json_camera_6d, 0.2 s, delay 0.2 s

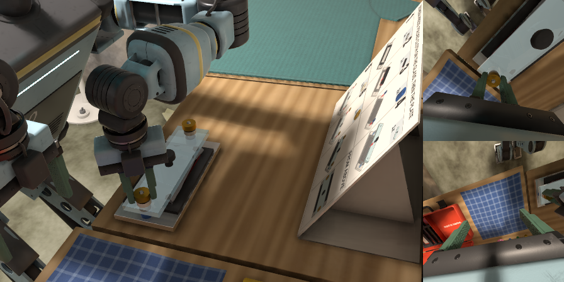R -234 102 638, 9 79 60, 42 -58 70, 110. L -122 91 845, 9 79 60, 97 -20 11, 27. Camera 635, -9 -79 -60
{"right": {"position": [-0.234, 0.102, 0.638], "rotation": [-0.901, -0.191, 0.389, 0.424, -0.577, 0.698], "gripper": 0.110}, "left": {"position": [-0.122, 0.091, 0.845], "rotation": [-0.206, -0.578, 0.790, 0.974, -0.195, 0.112], "gripper": 0.027}}

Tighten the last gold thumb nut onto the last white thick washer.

{"right": {"position": [-0.234, 0.102, 0.638], "rotation": [-0.901, -0.190, 0.389, 0.424, -0.577, 0.698], "gripper": 0.110}, "left": {"position": [-0.122, 0.089, 0.844], "rotation": [-0.203, -0.577, 0.791, 0.975, -0.198, 0.105], "gripper": 0.043}}
